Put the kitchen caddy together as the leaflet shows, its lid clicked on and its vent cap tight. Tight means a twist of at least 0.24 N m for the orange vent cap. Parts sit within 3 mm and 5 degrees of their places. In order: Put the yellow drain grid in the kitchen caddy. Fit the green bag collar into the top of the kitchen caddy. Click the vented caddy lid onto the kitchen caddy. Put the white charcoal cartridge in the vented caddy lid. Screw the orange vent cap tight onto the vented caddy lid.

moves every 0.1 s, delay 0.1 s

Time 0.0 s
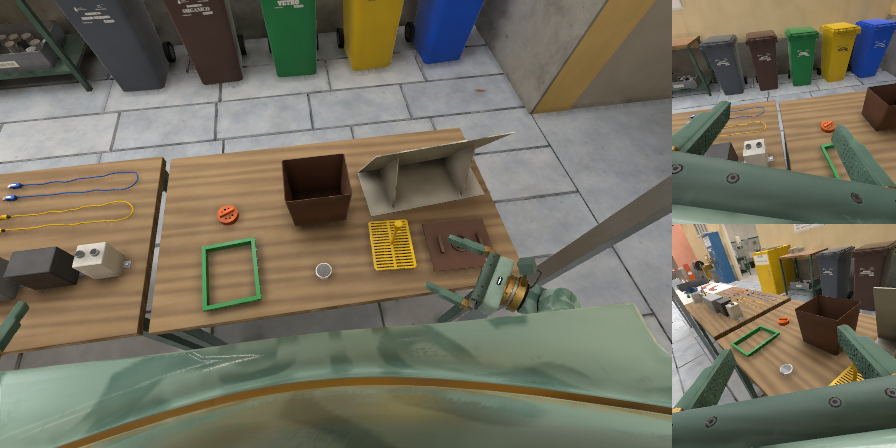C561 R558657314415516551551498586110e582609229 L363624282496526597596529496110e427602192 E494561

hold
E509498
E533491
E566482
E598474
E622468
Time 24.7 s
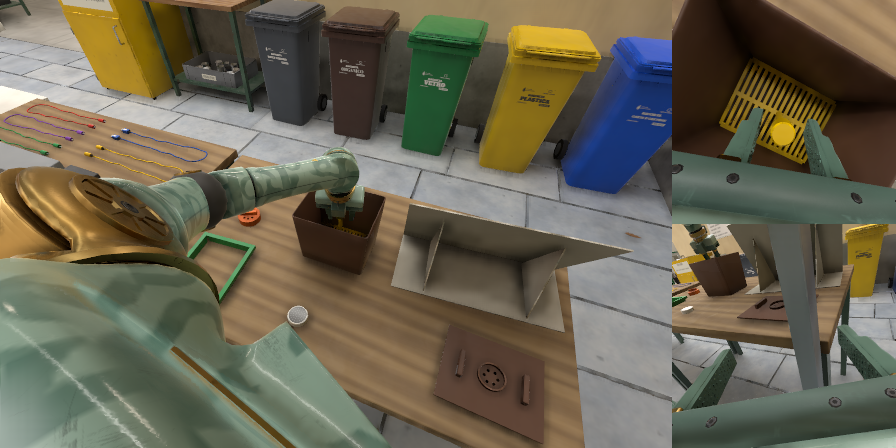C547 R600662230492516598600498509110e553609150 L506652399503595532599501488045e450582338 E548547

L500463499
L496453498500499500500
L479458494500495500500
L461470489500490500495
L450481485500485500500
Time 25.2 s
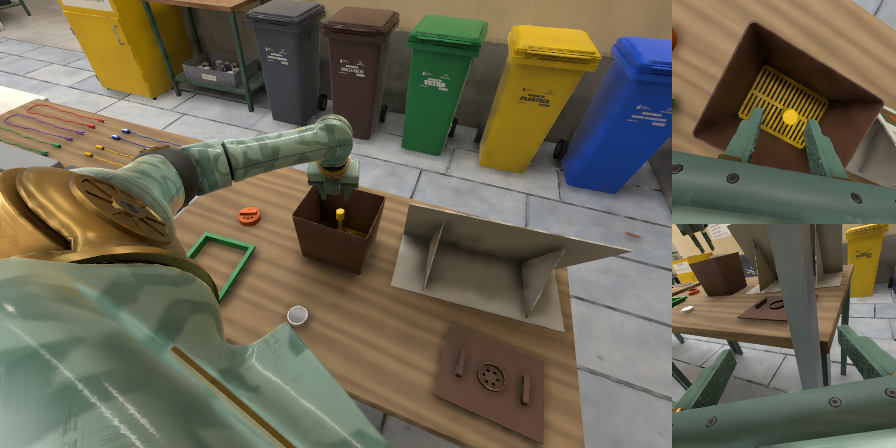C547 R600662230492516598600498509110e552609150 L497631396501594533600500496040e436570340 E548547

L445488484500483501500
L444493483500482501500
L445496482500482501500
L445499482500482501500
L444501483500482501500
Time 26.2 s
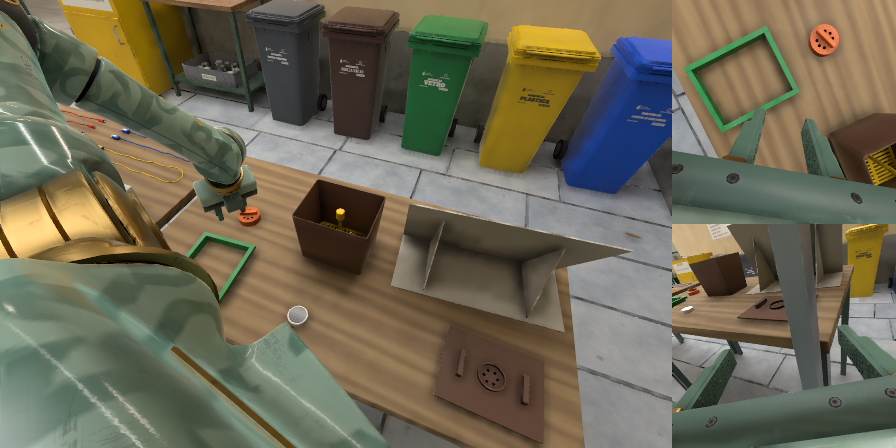C547 R600662230492516598600498509110e553609150 L438631377478593529581501559040e417521333 E548547

L447515483500483501500
L449517482500483501500
L450519483501483501500
L451522483501483501500
L454525484501483501500
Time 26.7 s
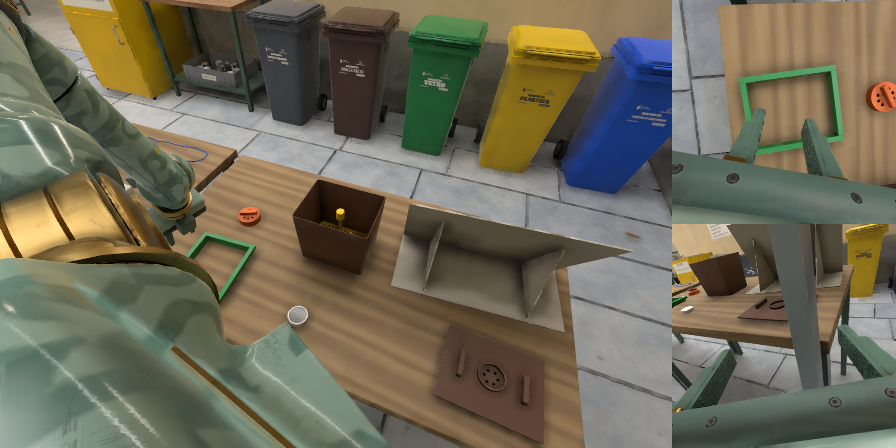C547 R600662230492516598600498509110e553609150 L409641368469593521557501582040e416523333 E548547

L456530485501482501500
L461533486500483501500
L473531490500487501500
L485525494501491501500
L495513497501495501500
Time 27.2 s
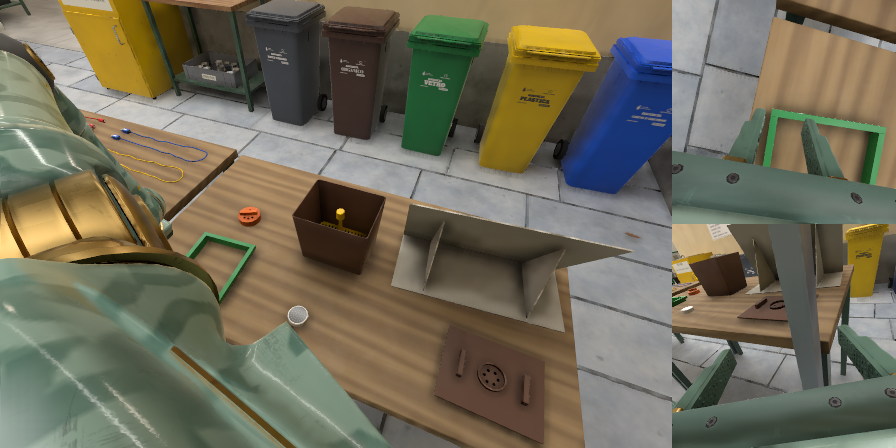C547 R600662230492516598600497509110e553609150 L391658361463592513532500595040e414538333 E548547

L499504499
L501500500500500500500
hold
B501499500
B504491500
B511478500
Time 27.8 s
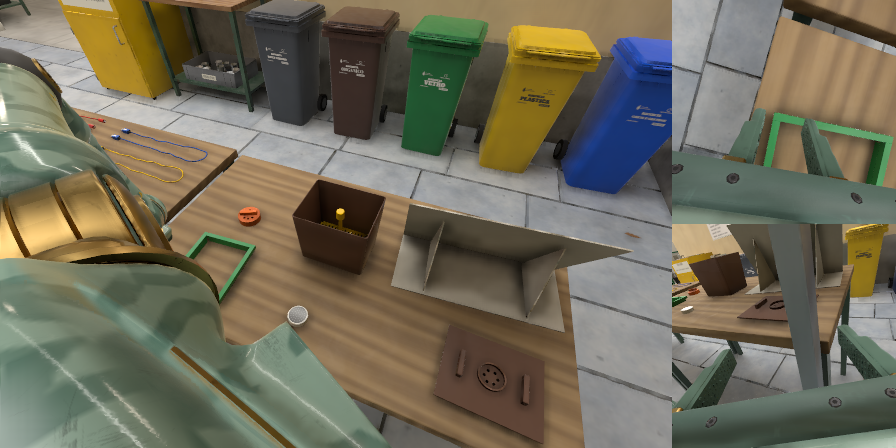C547 R600662230492516598600497509110e554609150 L391659361463592512531500595040e415539333 E548547

B516467500
B518463500
B516467500
B510479500
hold
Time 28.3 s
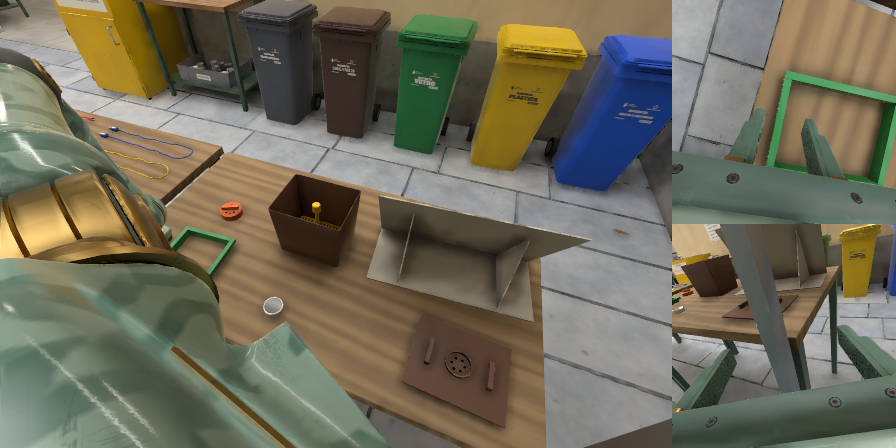C547 R599662230492515598600498509110e552609151 L390658361462592513531500595040e413539334 E548547

hold
hold
hold
L502498499
hold
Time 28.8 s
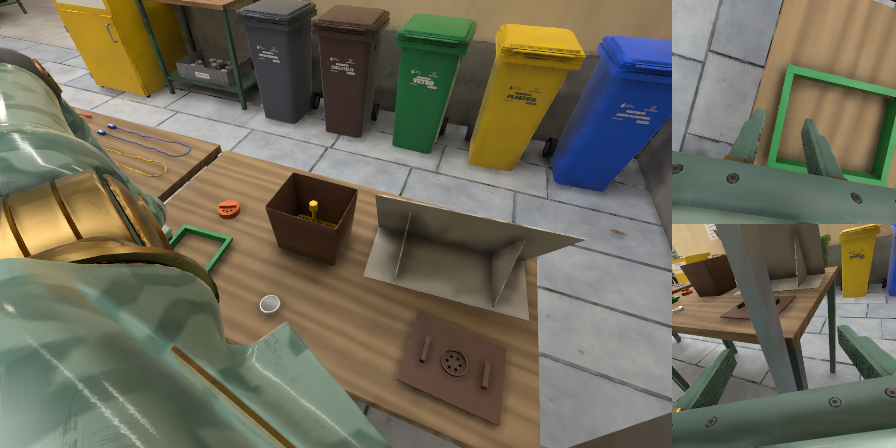C547 R600662230492516598600498509110e553609150 L391658361463592512531500595040e414539333 E548547

hold
L499514501
L500527502
L500537502
L500541501
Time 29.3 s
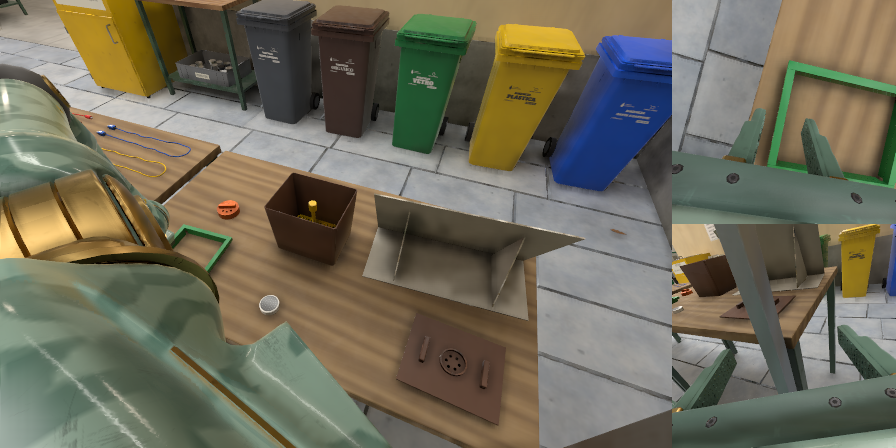C547 R600662230492516598600498509110e553609150 L391667362463592512531500595040e414550332 E548547

L500534500500500499500
L501524500
L501515500
L501509500
hold
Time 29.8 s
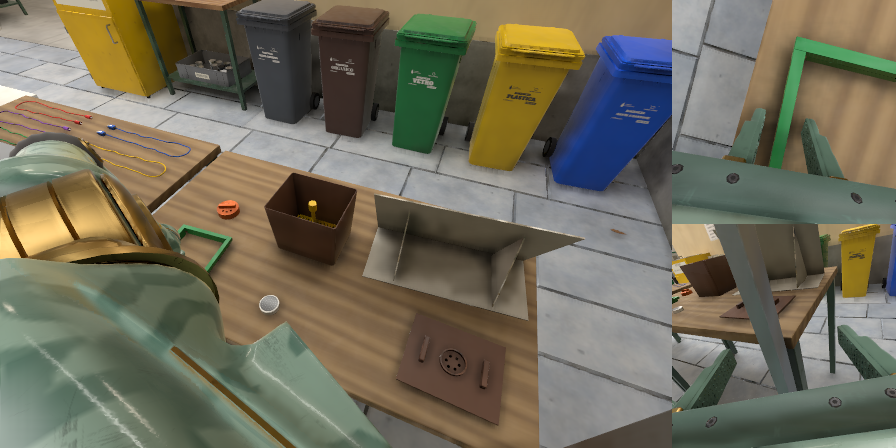C547 R600662230492516598600498509110e553609150 L391681362463592512531500595040e416564330 E548547

hold
hold
L500500500500500500460
hold
hold
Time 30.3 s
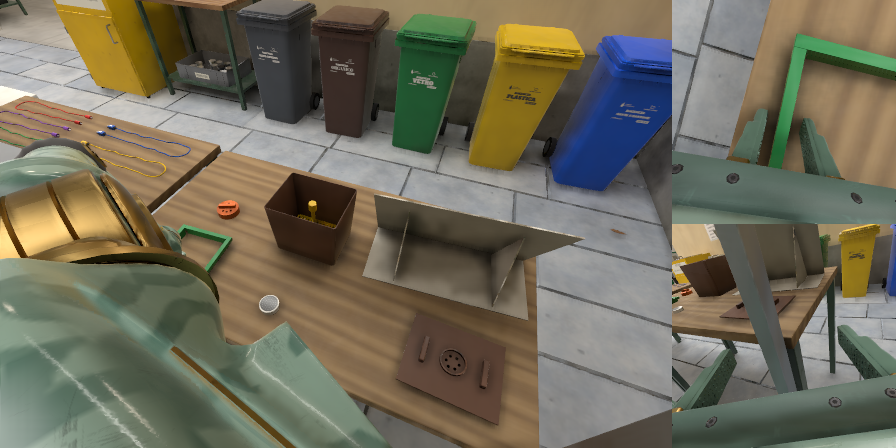C547 R600662230492516598600498509110e553609150 L391682362463592512531500595012e416564330 E548547

hold
L500498500
L500493500
L499486502
L499473513500504500500
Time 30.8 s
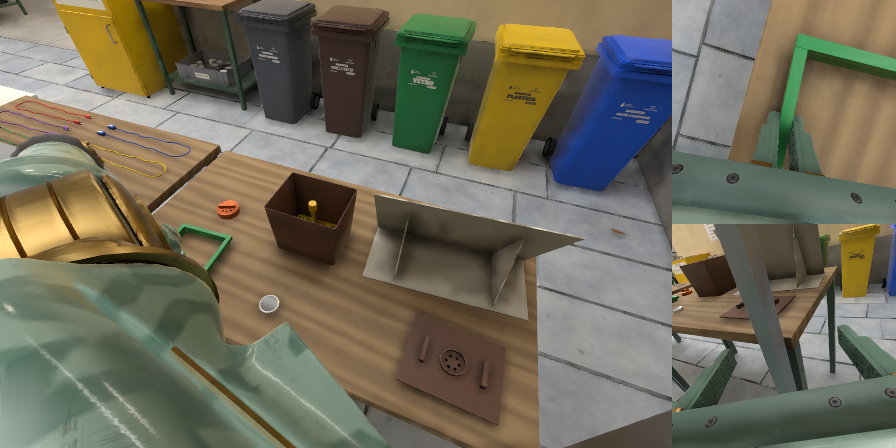C547 R600662230492516598600497509110e553609150 L391679362463592512531500595012e415561330 E548547

L499461525500509500500
L500458533500513500500
L501460537500516500500
L503461538500517500500
L505461538501517500500
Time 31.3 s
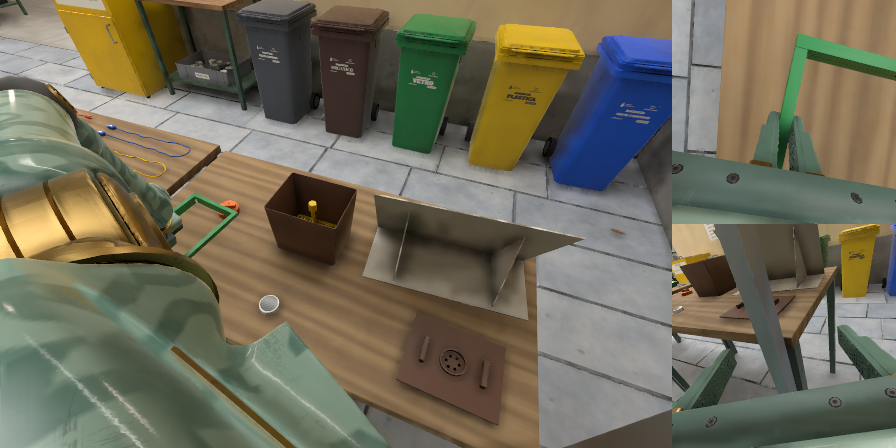C547 R600662230492516598600498509110e553609150 L391658380467592520554501584012e414544333 E548547

L508461539501517500500
L510463538500517500500
L513463538500518500500
L516463538500518500500
L519464537501517499500
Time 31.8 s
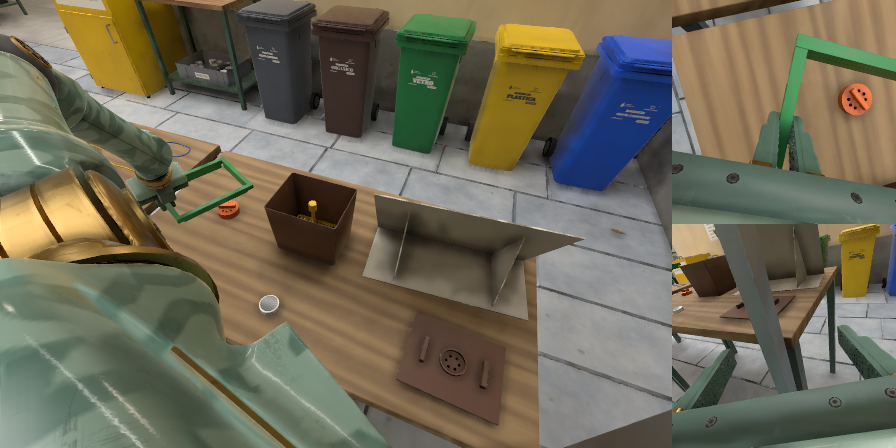C547 R600662230492516598600498509110e553609150 L398637401476592530579501561012e415535334 E548547

L523466535501517499500
L528467533501518500500
L533469531500518500500
L539473528500517500500
L544478523501517499500
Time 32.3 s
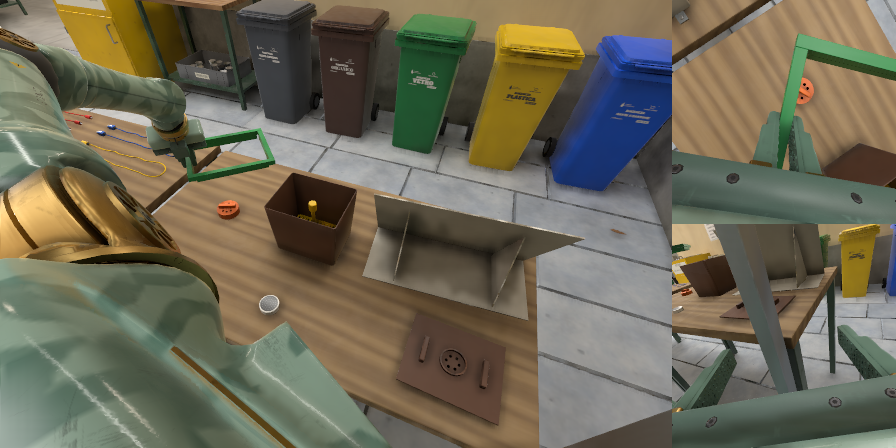C547 R600662230492516598600498509110e553609150 L415619419487593536595501531012e416537335 E548547

L549484517501517499500
L552489512501517499500
L554496506501517500500
L555503500500517500500
L554509494500517499500
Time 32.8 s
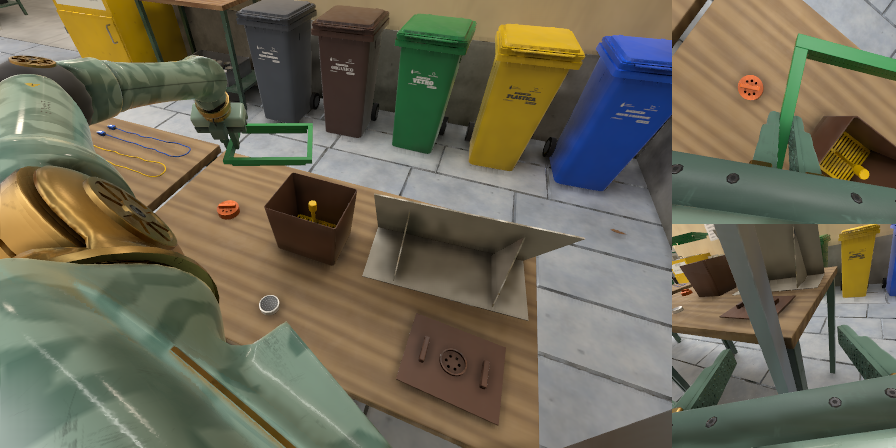C547 R600662230492516598600498509110e553609150 L443615424499592538600501498012e420546338 E548547

L552515490500518499500
L549521487500518499500
L543524486500516499500
L531524489500513499500
L518521493500510499500
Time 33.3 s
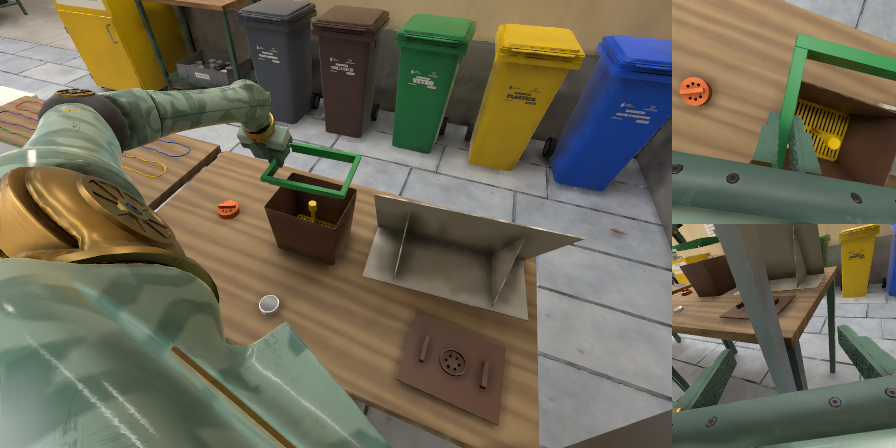C547 R600662230492516598600498509110e553609150 L468627418511592536595501468012e425555339 E548547

L507513496
L502504498500501499500
hold
hold
hold
hold
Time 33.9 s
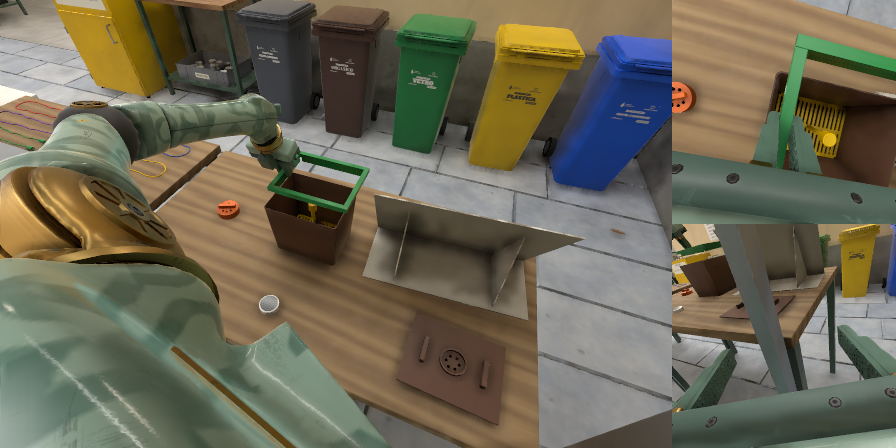C547 R600662230492516598600498509110e553609150 L470630417514592536593500463012e426557339 E548547

L489507495
L480515491
L485516493500501499500
L494514496
L499511499
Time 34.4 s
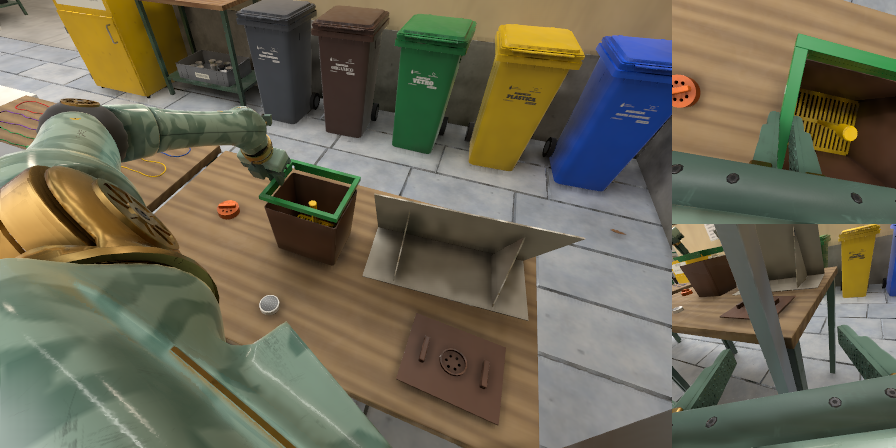C547 R600662230492516598600497509110e553609150 L464637415515592536593500463012e424557338 E548547

L500508500
L500508499
L500509499
L500509500
L501507500
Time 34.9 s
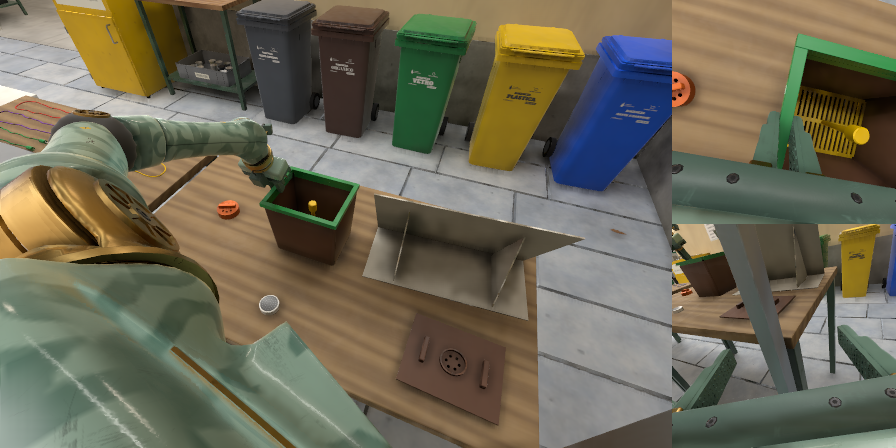C547 R600662230492516598600498509110e553609150 L464642415514592536593500463012e425560338 E548547

L500503500
hold
hold
L500502500500500500520
hold
hold
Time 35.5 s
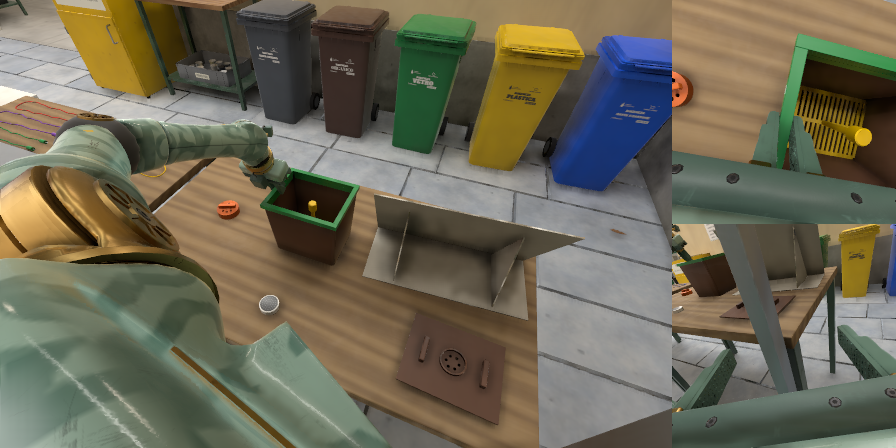C547 R600662230492516598600498509110e553609150 L464643415515592535593500463032e426561338 E548547

hold
L500494499
L500485499
L500475494
L503467483
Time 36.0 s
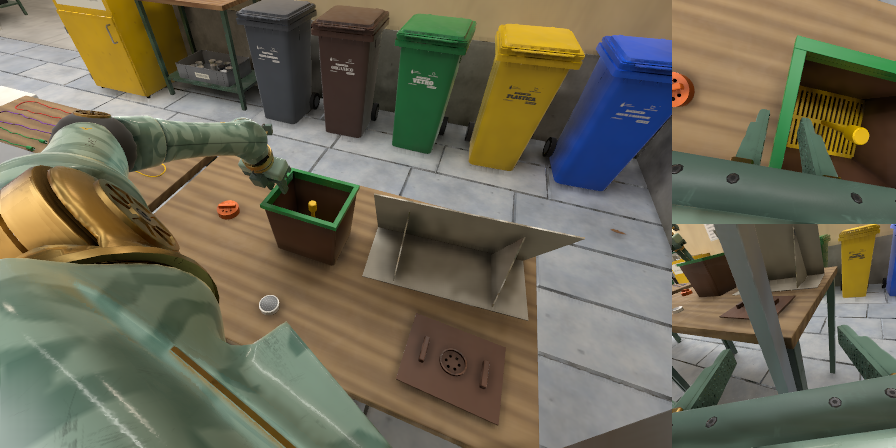C547 R600662230492516598600498509110e553609150 L464639414515592536593500463032e423556338 E548547

L508467470
L513475459
L519485453499500500540
L523492452499501500540
L526496453499501500536
